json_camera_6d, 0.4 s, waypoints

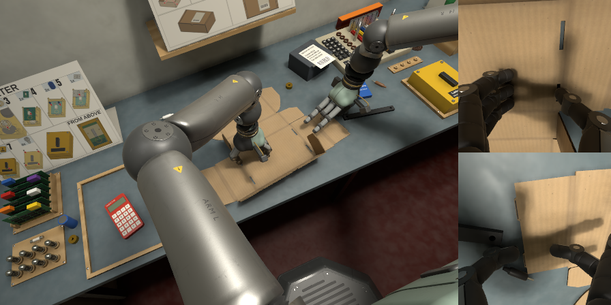R 354 -119 899, -6 58 81, -87 36 -33, 36, tips 0 -28 129, 23 100 131, 0 26 131, -23 100 132. L 68 13 853, 11 51 85, -92 38 -11, 55, tips 0 37 145, 23 -36 147, 0 -36 147, -23 -36 147. Base. Camera 763, -11 -51 -85
{"right": {"position": [0.354, -0.119, 0.899], "rotation": [0.485, 0.727, -0.487, -0.872, 0.363, -0.328], "gripper": 0.036, "thumb": [0.000, -0.028, 0.129], "index": [0.023, 0.100, 0.131], "middle": [0.000, 0.026, 0.131], "ring": [-0.023, 0.100, 0.132]}, "left": {"position": [0.068, 0.013, 0.853], "rotation": [0.380, 0.773, -0.508, -0.918, 0.381, -0.107], "gripper": 0.055, "thumb": [0.000, 0.037, 0.145], "index": [0.023, -0.036, 0.147], "middle": [0.000, -0.036, 0.147], "ring": [-0.023, -0.036, 0.147]}, "base": [0.000, 0.000, 0.000]}

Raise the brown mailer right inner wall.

{"right": {"position": [0.347, -0.108, 0.910], "rotation": [0.484, 0.728, -0.485, -0.873, 0.362, -0.327], "gripper": 0.036, "thumb": [0.000, -0.028, 0.129], "index": [0.023, 0.104, 0.128], "middle": [0.000, 0.026, 0.131], "ring": [-0.023, 0.104, 0.128]}, "left": {"position": [0.068, 0.022, 0.861], "rotation": [0.378, 0.770, -0.514, -0.922, 0.365, -0.130], "gripper": 0.059, "thumb": [0.000, 0.039, 0.144], "index": [0.023, -0.036, 0.147], "middle": [0.000, -0.038, 0.147], "ring": [-0.023, -0.039, 0.148]}, "base": [0.000, 0.000, -0.001]}
